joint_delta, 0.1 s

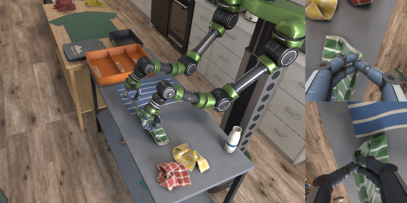R joints -13 44 73 -12 -78 -163, 750 -85 152, 1 0 -100, -100 9 -1, 0, tips 0 -5 141, 12 7 144, -12 7 145. L joints -7 42 77 -9 -79 -168, 748 156 153, 1 0 -100, 99 11 1, 0, tips 0 5 141, 12 -7 144, -12 -5 144. Torso joints 598. Base. Camera 1150 924 1083, -35 -67 -65, -90 42 5

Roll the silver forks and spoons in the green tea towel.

R496477564499457495500t500516492i500485493m500485493 L498480558500456495500t500484491i500515493m500514493 B500500500
